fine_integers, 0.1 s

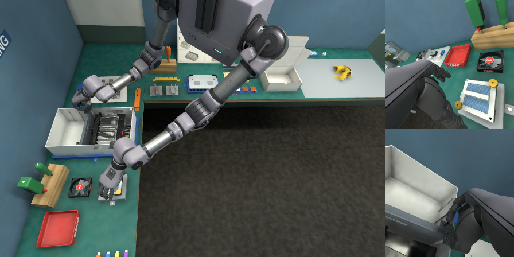R 472 -463 132, 0 0 -100, 57 -82 0, 0, tips 15 35 108, 21 53 110, 5 44 66, -12 41 59, -28 39 53. L 633 -22 150, 0 0 -100, -100 0 0, 96, tips 15 12 123, 26 -105 124, 5 -106 125, -16 -106 122, -40 -102 103. Base. Camera 680 378 1067, -46 -29 -84, -63 77 8
47175,-46340,13235,-29980,-9307,28,0,1541,3548,10828,2142,5328,10959,500,4372,6631,-1157,4134,5892,-2756,3945,5289,63309,-2186,14970,22213,-22211,-4,9600,1502,1195,12309,2592,-10541,12444,500,-10618,12530,-1612,-10638,12166,-3972,-10202,10318,0,0,0

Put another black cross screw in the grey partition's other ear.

47174,-46339,13035,-29981,-9313,26,34,1603,3822,10685,2146,5020,10783,500,4372,6677,-1142,4086,5930,-2723,3906,5328,63311,-2184,14973,22214,-22212,-3,9600,1500,1194,12310,2592,-10540,12445,500,-10616,12531,-1612,-10637,12166,-3972,-10202,10319,12,1,0
